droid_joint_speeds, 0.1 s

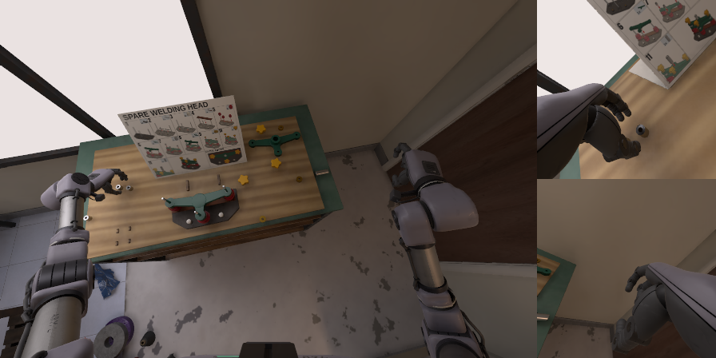R joints -7 33 134 6 -71 34, 469 -380 311, 34 -7 -94, 92 -18 34, 31, tips 15 15 109, 24 78 110, 5 43 74, -11 40 66, -27 38 59. L joints 21 41 50 62 -48 -39, 497 624 60, 0 -1 -100, -100 5 0, 45, tips 15 -17 124, 23 -77 125, 5 -77 125, -11 -40 66, -27 -37 59. Torso joints 606. Base. Head 0 69. Camera 216 0 854, 36 0 -93, 0 -100 0

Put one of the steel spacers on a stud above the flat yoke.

[0.01, 0.00, -0.01, 0.01, 0.00, 0.00, 0.68, 0.000, 0.000, 0.000, 0.000, 0.000, 0.000, 0.000, 0.000, 0.000, 0.000, 0.000, 0.000, 0.000, 0.000, 0.000, 0.01, -0.01, -0.01, -0.01, 0.00, 0.00, 0.53, 0.000, 0.000, 0.000, 0.000, 0.000, 0.000, 0.000, 0.000, 0.000, 0.000, 0.000, 0.000, 0.000, 0.000, 0.000, 0.000, 0.000, 0.000, 0.00, 0.00, 0.00]
